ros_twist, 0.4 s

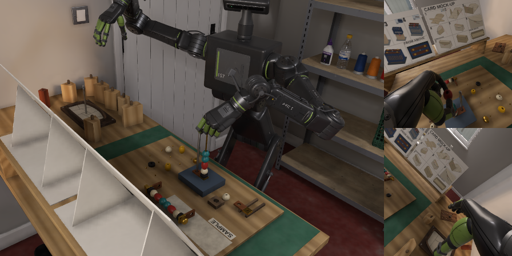R 418 -365 402, 0 0 -100, 100 0 0, 96, tips 15 -12 123, 21 106 124, 4 106 125, -13 107 122, -28 104 102. L 501 161 226, -11 -41 -90, -97 26 0, 9, tips 17 -30 106, 18 -63 108, 7 -45 63, -10 -42 56, -22 -42 51. Base. Camera 1345 712 817, -70 -51 -50, -61 79 5

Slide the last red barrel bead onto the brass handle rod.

right_twist: {linear: {x: 0.000, y: 0.000, z: 0.000}, angular: {x: 0.00, y: 0.00, z: 0.00}}
right_gripper: {position: 0.096}
right_thumb: {thumb_x: 0.000, thumb_y: 0.000, thumb_z: 0.000}
right_index: {index_x: 0.000, index_y: 0.000, index_z: 0.000}
right_middle: {middle_x: 0.000, middle_y: 0.000, middle_z: 0.000}
right_ring: {ring_x: 0.000, ring_y: 0.000, ring_z: 0.000}
right_little: {little_x: 0.000, little_y: 0.000, little_z: 0.000}
left_twist: {linear: {x: -0.001, y: 0.000, z: -0.013}, angular: {x: 0.00, y: 0.00, z: 0.00}}
left_gripper: {position: 0.000}
left_thumb: {thumb_x: 0.000, thumb_y: 0.000, thumb_z: 0.000}
left_index: {index_x: 0.002, index_y: 0.004, index_z: -0.001}
left_middle: {middle_x: 0.000, middle_y: 0.000, middle_z: 0.000}
left_ring: {ring_x: 0.001, ring_y: -0.004, ring_z: -0.001}
left_little: {little_x: 0.000, little_y: 0.000, little_z: 0.000}
cmd_vel: {linear: {x: 0.000, y: 0.000}, angular: {z: 0.000}}
